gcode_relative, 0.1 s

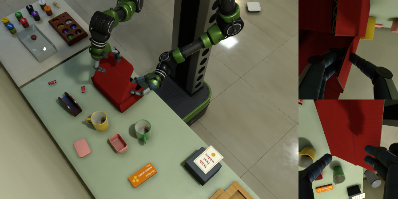R 501 59 273, -23 5 -97, -97 0 23, 62, tips 0 -40 146, 12 39 146, -12 39 147. L 460 149 122, 93 -33 -18, 33 94 -4, 0, tips 0 9 144, 12 -6 145, -12 -6 145. Base. Camera 843 796 1283, -31 -41 -86, -77 64 -3

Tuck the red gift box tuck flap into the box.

T1 G91 G1 X-9.4 Y0.4 Z-3.9 A0.0 B0.0 C0.0 S61.5
T2 G91 G1 X0.1 Y0.3 Z-0.1
